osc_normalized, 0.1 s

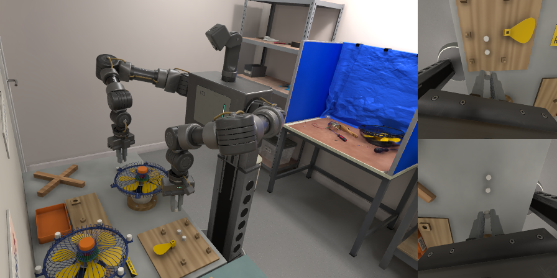R 435 -232 100, -1 0 -100, -99 -15 1, 14. L 427 184 104, 0 0 -100, 92 -39 0, 14. Base. Camera 927 823 768, -63 -65 -42, -75 66 11

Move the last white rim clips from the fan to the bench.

[-0.002, 0.001, -0.112, 0.000, -0.009, -0.113, 1.00, -0.006, -0.003, -0.108, 0.000, -0.008, 0.102, 1.00, 0.000, 0.000, 0.000]
